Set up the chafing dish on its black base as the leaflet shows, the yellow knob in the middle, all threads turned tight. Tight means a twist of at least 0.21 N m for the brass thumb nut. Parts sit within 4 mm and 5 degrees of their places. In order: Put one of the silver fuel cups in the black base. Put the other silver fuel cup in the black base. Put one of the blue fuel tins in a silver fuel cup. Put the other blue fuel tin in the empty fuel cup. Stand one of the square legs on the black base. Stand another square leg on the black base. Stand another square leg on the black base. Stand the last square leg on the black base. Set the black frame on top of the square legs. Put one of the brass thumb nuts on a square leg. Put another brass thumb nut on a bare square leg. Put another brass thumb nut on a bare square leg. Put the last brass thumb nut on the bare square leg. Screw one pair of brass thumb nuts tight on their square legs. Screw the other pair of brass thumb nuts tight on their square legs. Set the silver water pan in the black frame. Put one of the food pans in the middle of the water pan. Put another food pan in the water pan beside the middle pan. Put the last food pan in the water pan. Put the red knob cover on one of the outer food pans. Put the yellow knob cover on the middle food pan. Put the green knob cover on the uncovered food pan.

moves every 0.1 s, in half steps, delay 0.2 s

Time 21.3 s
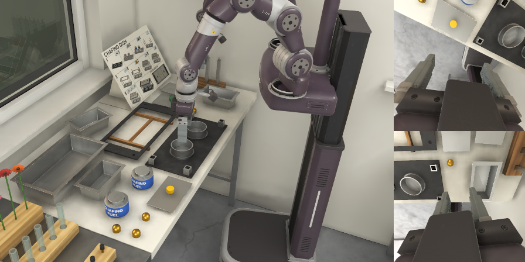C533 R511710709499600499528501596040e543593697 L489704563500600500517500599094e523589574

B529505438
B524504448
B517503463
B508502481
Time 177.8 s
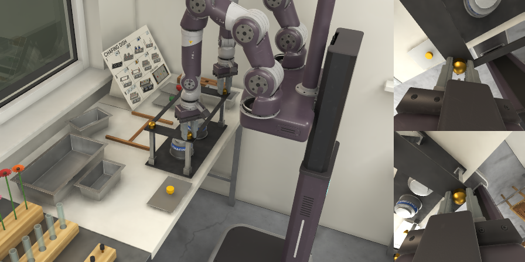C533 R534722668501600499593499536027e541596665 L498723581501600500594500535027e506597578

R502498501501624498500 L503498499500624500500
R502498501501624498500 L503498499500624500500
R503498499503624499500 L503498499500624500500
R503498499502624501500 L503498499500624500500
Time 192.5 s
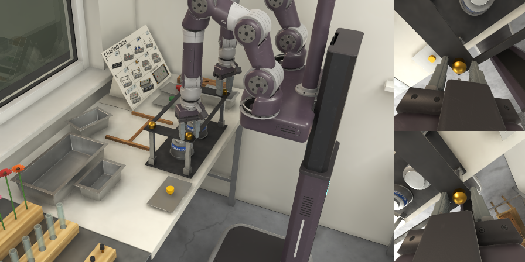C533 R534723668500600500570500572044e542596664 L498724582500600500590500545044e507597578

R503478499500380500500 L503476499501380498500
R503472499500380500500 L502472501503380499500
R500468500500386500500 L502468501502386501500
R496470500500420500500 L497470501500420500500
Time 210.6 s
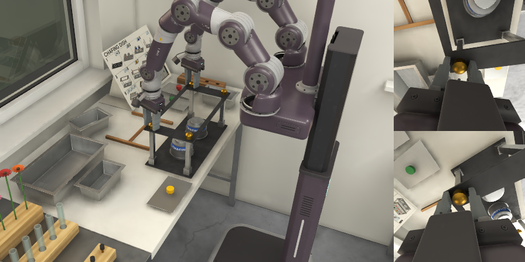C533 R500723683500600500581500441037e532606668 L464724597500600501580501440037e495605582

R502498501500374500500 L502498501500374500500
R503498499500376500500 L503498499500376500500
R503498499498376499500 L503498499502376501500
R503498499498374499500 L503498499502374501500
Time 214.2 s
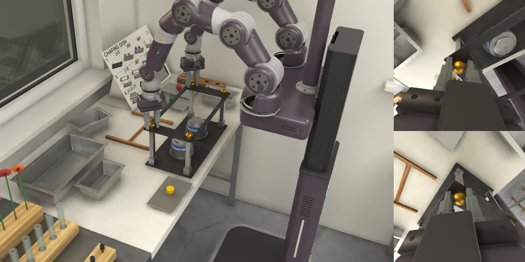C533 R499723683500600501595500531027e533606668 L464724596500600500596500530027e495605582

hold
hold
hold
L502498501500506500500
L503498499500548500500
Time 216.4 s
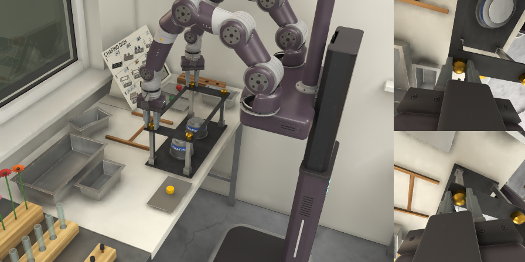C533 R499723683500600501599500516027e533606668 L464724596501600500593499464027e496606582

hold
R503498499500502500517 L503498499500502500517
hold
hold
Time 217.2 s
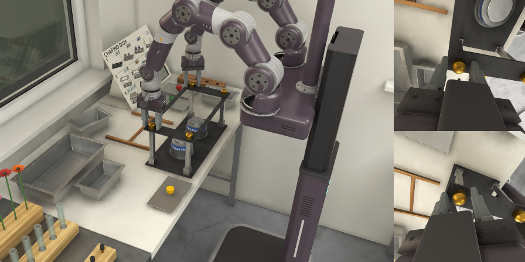C533 R499723683500600500599500514044e533606668 L464724596501600500593499463044e496605582

R503466499 L499446497500492500500
R503458499500500500494 L497432497500480500494
R503462499 L486438492500454500500
R503474499 L477458487500428500500
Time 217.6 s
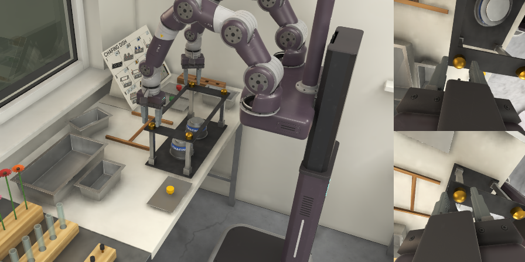C533 R499718683500600500599500514044e535602667 L463716596501600500594499466044e499599580

R500486500 L470476484500414500500
L470490484500412500500
L470498484500412500500
L472502485500412500500
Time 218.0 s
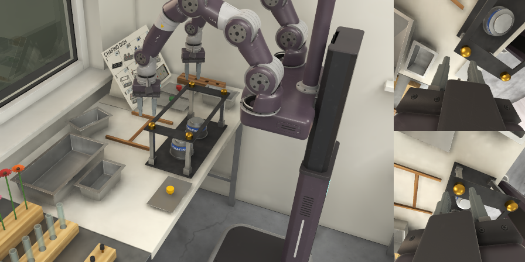C533 R499714683500600500599500514038e537600666 L459708594500600500600500509038e500597578

L473506486500412500500
L472510485499414502500
L472514485499414502500
L470518484502412501500
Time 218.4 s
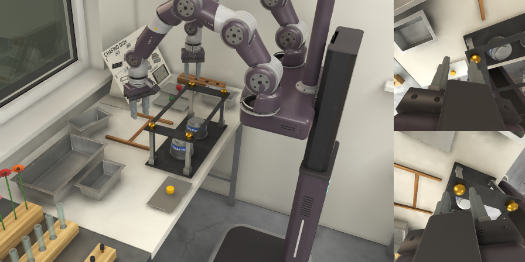C533 R499714683500600500599500514038e537600666 L452709591501600500570499572038e495600576

L470522484502412501500
L472524485499412502500
L472526485499412502500
L472530485500412500500
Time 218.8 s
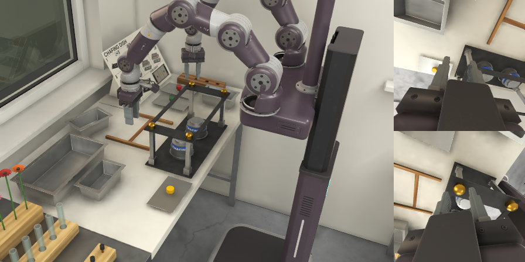C533 R499714683500600500599500514038e537600666 L445714588501600501514499599038e490606574

L472536485500412500500
L472542485499412502500
L472550485501414503500
L473560486501416503500
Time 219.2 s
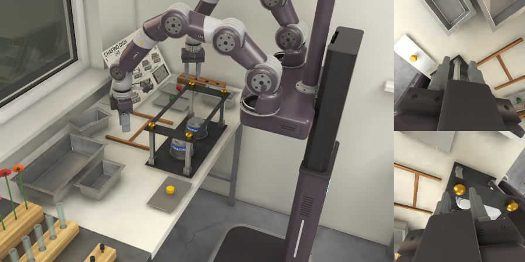C533 R499714683500600500599500514038e537600666 L439720586501600500460500592038e486612573

L477572487499428502500
L482576491499444502500
L489560494501466503500
L497538497501484503500
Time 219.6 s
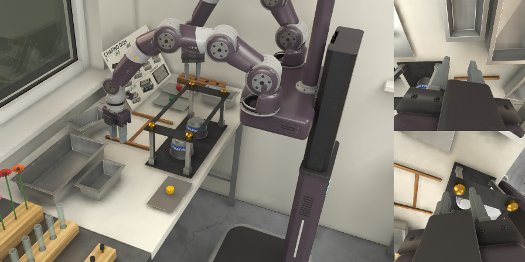C533 R499714683500600500599500514038e537600666 L433735582501600500413501550038e480629572

L502516501
L504504501500500500500
hold
hold
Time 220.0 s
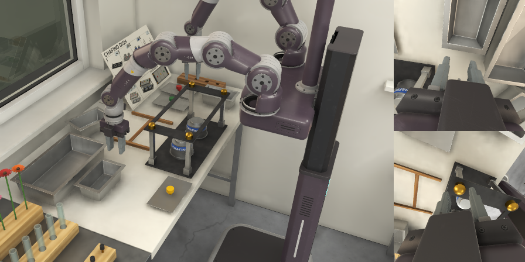C533 R499714683500600500599500514038e537600666 L432742582500600500408500539038e479634572

hold
hold
B502502500
B507507500
B515514500
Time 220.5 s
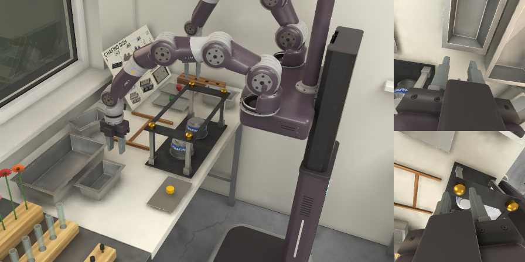C533 R499714683500600500599500514038e536600666 L432742582500600500408500540038e479634572

B524522500
B532529500
B539535499
B544539499
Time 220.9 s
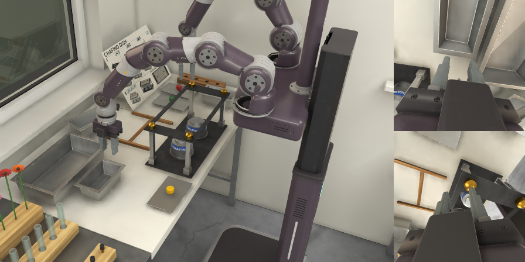C533 R491714680500600500599500514038e529600664 L423741579500600500408500540038e472634569

B547543499
L503498499 B550546500
B551547500
B552547500
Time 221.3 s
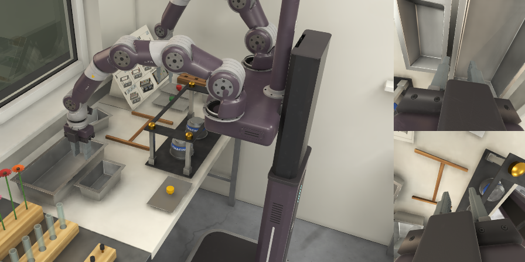C533 R463714671500600500599500514038e500600654 L396742570500600500408500540038e443634559

B550546499
B547543499
B542539500
B537533500
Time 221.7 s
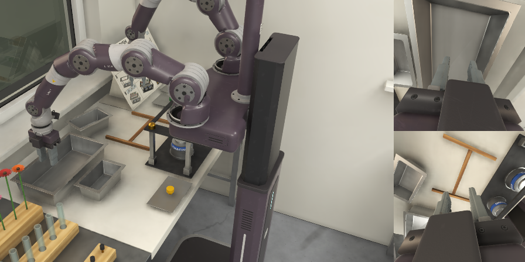C533 R439714662500600500599500514038e480600647 L371742562500600500408500540038e422634552

B530528500
B522521500
B514513500
hold
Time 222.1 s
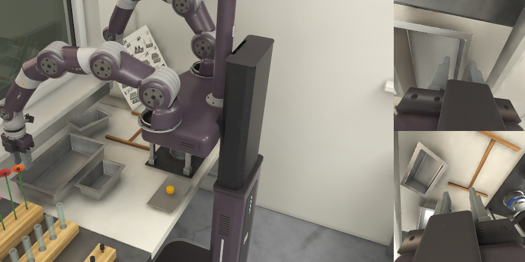C533 R420714655500600500599500514038e457599639 L352742555500600500408500540038e399633544

hold
hold
hold
hold
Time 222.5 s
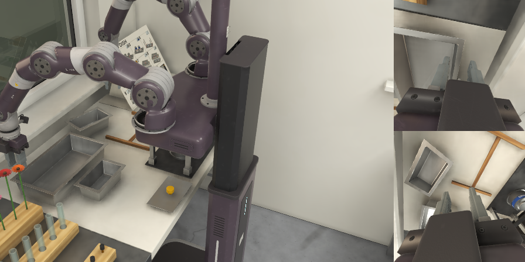C533 R419714655500600500599500514038e456599638 L351742555500600500408500540038e398633544

hold
hold
hold
hold
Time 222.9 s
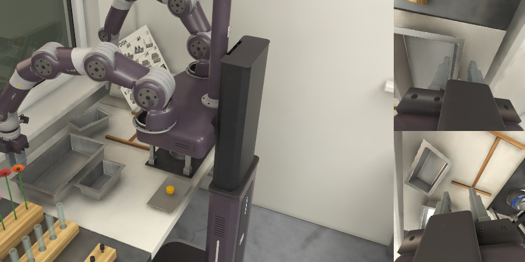C533 R418714655500600500599500514038e455600638 L350742554500600500408500540038e397634544

R502504488500484500500
R500512472500466500500
R499522452500440500500
R500528438500420500500
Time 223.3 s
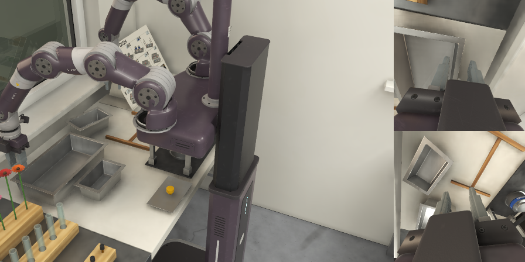C533 R418715653500600500598500521038e455600638 L350742555500600500408500540038e397634544

R501530430500410500500
R499530429497410501500
R499530429497410501500
R497532428497408501500
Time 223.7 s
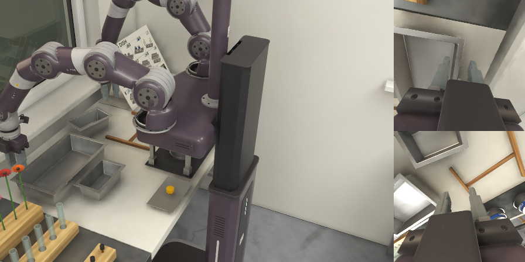C533 R417722639500600501565500576038e451603630 L350742554500600500408500540038e397634544

R499532429500408500500
R499532429500408500500
R499532429498408499500
R497530428497408501500
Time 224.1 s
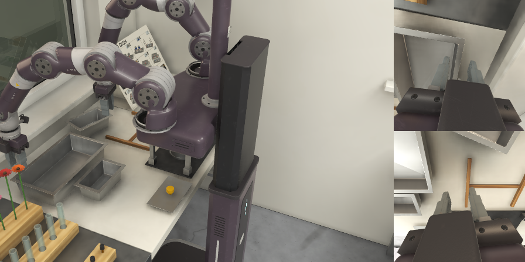C533 R416728626500600501513499599038e447607623 L350742554500600500408500540038e397634544

R499530429497408501500
R500532432500410500500
R498532431500410500500
R498530433497412501500
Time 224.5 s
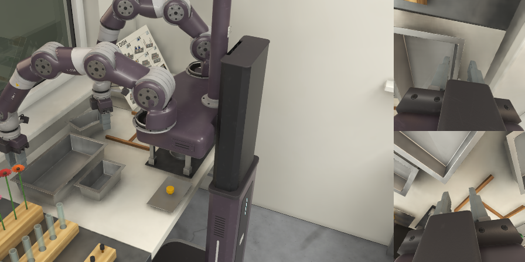C533 R415735611500600500449500586038e444613613 L350742554500600500408500540038e397634544

R499522446497430501500
R501514464497452501500
R502506484500476500500
R501502496500492500500
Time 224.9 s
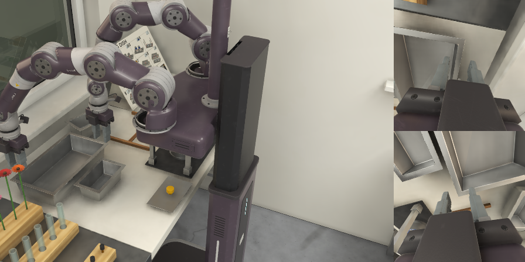C533 R414741597500600500410500543038e442619602 L350742554500600500408500540038e397634544

hold
R502498501
hold
hold
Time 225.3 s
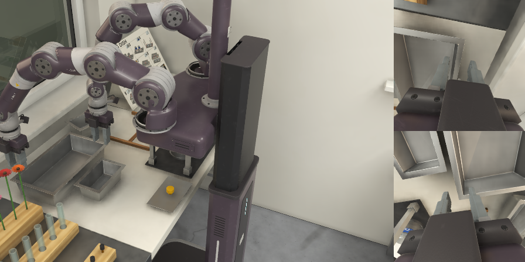C533 R414741597500600500408500539038e442620601 L350742554500600500408500540038e397634544

hold
R503498503
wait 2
R502498501
hold
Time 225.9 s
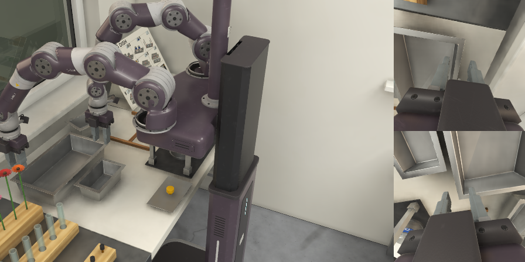C533 R414741597500600500408500539038e442620602 L350742554500600500408500540038e397634544

R502502501 L503502499
R501510498 L503510499
R500524496 L503522497500498500500
R500538494 L501536496
R501542496 L501540496
R503532499 L503530499
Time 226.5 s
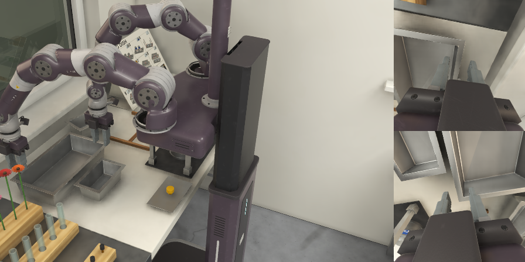C533 R414745596500600500408500539038e440624601 L350746554500600500408500539038e397638544

R502518501 L503516499
hold
hold
hold
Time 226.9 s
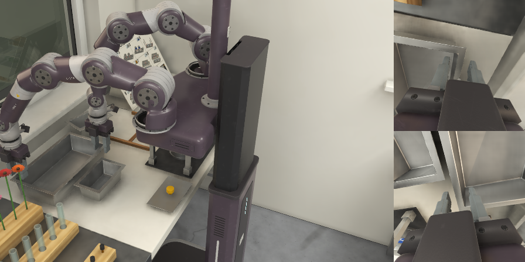C533 R414751596500600500408500539038e439629600 L350752553501600500408500539038e396642543

hold
R502498501498498499469 L504498501499498502469
hold
R502498501499500502500 L504498501500500500500
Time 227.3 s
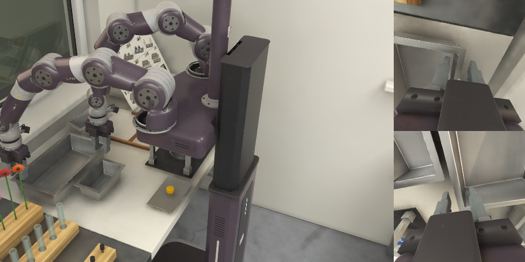C533 R414751596500600500408500539038e439629600 L350752553500600500408500539018e396642543

hold
R502498501500500500500 L502496501
R502490501 L502488501
R502480501 L502478501
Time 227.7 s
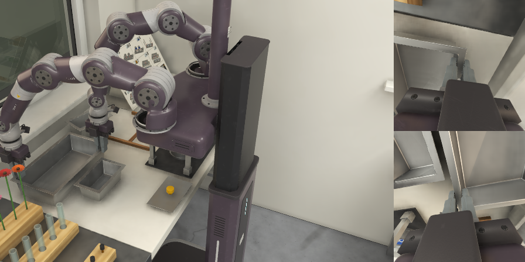C533 R414751596499600500408499539013e439629600 L350752553500600500408500539013e396642544

R504460501 L503458503
R507442503 L507440505
R514422503 L513420505
R521410506 L522406509
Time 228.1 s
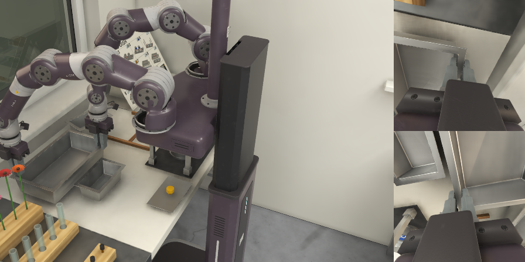C533 R414744596499600500408499539013e441622601 L350745553501600500408501539013e397636544

R532406510 L534402513
R543410516 L545408517
R553416518 L555416519
R559420520 L562420522
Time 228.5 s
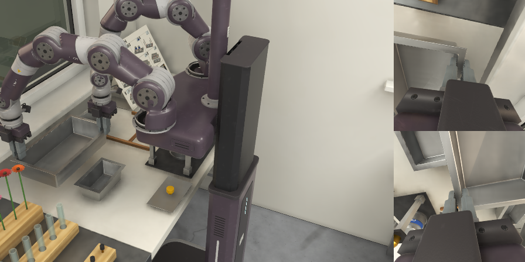C533 R420726598499600500408499539013e450605603 L356727555500600500408500538013e403617544

R566426523 L570426524
R572434525 L575434527
R577440527 L579440528
R579446528 L583446529
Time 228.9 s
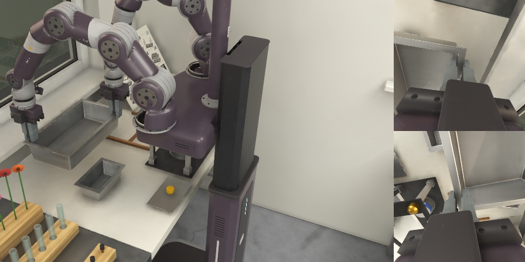C533 R433711602499600499408499539013e462590607 L369712559499600500408499538013e413601546

R582452527 L585450530
R582458527 L585458530
R572466523 L575466528
R559474520 L562474524
